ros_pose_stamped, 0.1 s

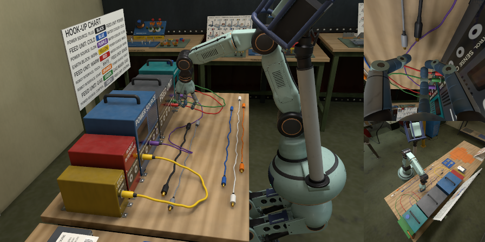R 463 -109 115, 9 -25 -96, 92 -34 17, 23, tips 0 -39 147, 8 5 147, -8 5 147. Base. Camera 200 1225 719, 19 -87 -46, -98 -18 -5
pose: {position: {x: 0.4633, y: -0.1089, z: 0.1147}, orientation: {x: 0.819, y: 0.558, z: -0.036, w: 0.131}}
gripper: {position: 0.0231}
thumb: {thumb_x: 0.0000, thumb_y: -0.0394, thumb_z: 0.1468}
index: {index_x: 0.0084, index_y: 0.0048, index_z: 0.1467}
middle: {middle_x: -0.0085, middle_y: 0.0046, middle_z: 0.1465}
base: {forward: 0.0000, left: 0.0000, turn_left: 0.000}

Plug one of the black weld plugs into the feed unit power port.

pose: {position: {x: 0.4602, y: -0.0893, z: 0.1030}, orientation: {x: 0.774, y: 0.610, z: -0.062, w: 0.157}}
gripper: {position: 0.0235}
index: {index_x: 0.0088, index_y: 0.0049, index_z: 0.1470}
middle: {middle_x: -0.0085, middle_y: 0.0048, middle_z: 0.1465}
base: {forward: -0.0001, left: -0.0001, turn_left: 0.000}
